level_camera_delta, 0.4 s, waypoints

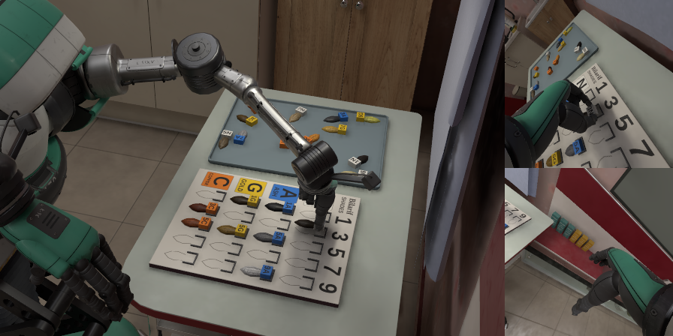R -196 622 549, 0 100 0, 97 0 -26, 96, tips 15 -12 123, 21 106 124, 4 106 125, -13 107 122, -28 104 102. L 159 906 983, -4 99 -11, -27 -12 -96, 8, tips 15 -32 124, 16 -65 125, 7 -45 63, -10 -43 56, -22 -42 51. Base. Camera 950, 1 62 79, 100 -2 0

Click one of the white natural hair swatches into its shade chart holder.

R500500501 L500506500500500500492t502480493i502521493m500500500r500500500l500500500 B500500500
